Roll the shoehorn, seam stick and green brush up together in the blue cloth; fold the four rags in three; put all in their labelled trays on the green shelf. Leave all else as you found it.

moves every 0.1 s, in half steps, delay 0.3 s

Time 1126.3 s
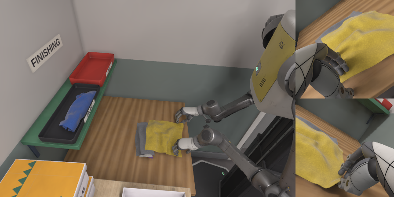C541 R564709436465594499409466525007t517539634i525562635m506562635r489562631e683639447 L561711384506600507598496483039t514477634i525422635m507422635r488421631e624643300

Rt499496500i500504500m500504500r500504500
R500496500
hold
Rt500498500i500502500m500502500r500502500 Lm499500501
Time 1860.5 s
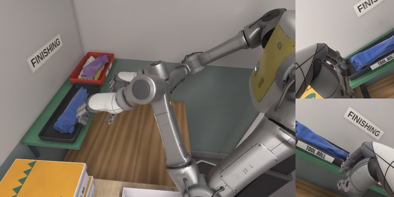C541 R471622401458591501412459523014t516536635i525565636m506566635r488566632e571612459 L465604347472596508596529496055t513485634i525413635m506413636r489413631e546622293

R521492506498504496500t499496500i500504500m500504500r500504500 L521500506499500502500t500501500
R521492506498504496500t500499500i500501500m500501500r500501500 L521500506t500501500i500499500m500499500r500499500
R521492506t499496500i500504500m500503500r500504500e501498506 L522500507499500502500t500501500
R521492506500504497500t499494500i500506500m500506500r500506500 L522500507
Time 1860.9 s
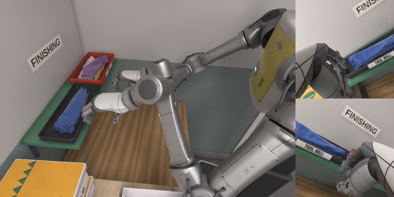C541 R475621402460592501411461525020t516533635i525569636m506569635r488569631e572614459 L468604348471595509596529496057t513486634i525413635m507412636r488412631e548624293

Rt499491500i500509500m500509500r500509500 L516498505
Rt498490499i500510500m500510500r500510500
Rt498490499i500511500m500511500r500511500 L502498501502500501500
Rt499491500i500509500m500509500r500510500
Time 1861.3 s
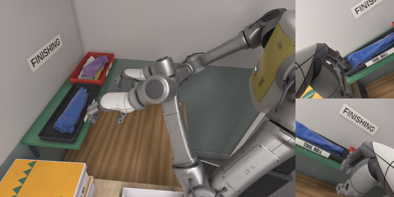C541 R478620403462592501411463528028t515528635i525573636m507573635r488573631e573614460 L472605349470595508595530496059t513486634i525412635m507412636r488411631e549625293

Rt499494500
hold
hold
hold
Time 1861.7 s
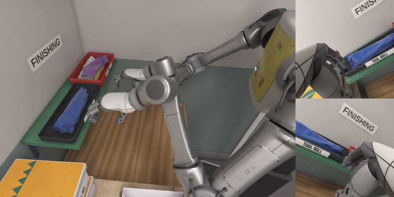C541 R479620403462593501411464528056t513515634i525587636m507587636r488588631e573614460 L472605349470595509595531496059t512487634i525412635m507412636r488411631e550626293

L504498501
hold
hold
hold
